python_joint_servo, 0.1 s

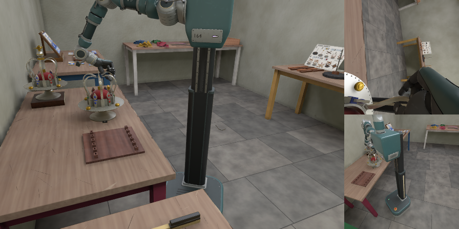R joints 41 108 -120 77 135 -80 124, -54 -536 943, 11 56 -82, -95 31 8, 7, tips 15 33 123, 15 65 125, 6 45 66, -10 43 59, -22 41 52. Torso joints 818. Base. Camera 1182 89 1308, -90 -18 -40, -21 98 3
arm.servo_j([0.718, 1.885, -2.091, 1.352, 2.364, -1.390, 2.157])
arm.gripper.move(0.007)
arm.move_thumb(0.015, 0.033, 0.123)
arm.move_index(0.015, 0.065, 0.125)
arm.move_middle(0.006, 0.045, 0.066)
arm.move_ring(-0.010, 0.043, 0.059)
arm.move_little(-0.022, 0.041, 0.052)
torso.move(0.818)
base.move(0.000, 0.000, 0.000)

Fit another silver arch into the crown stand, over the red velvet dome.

arm.servo_j([0.709, 1.909, -2.061, 1.341, 2.351, -1.427, 2.147])
arm.gripper.move(0.011)
arm.move_thumb(0.015, 0.029, 0.124)
arm.move_index(0.015, 0.066, 0.126)
arm.move_middle(0.006, 0.044, 0.071)
arm.move_ring(-0.010, 0.039, 0.063)
arm.move_little(-0.021, 0.039, 0.056)
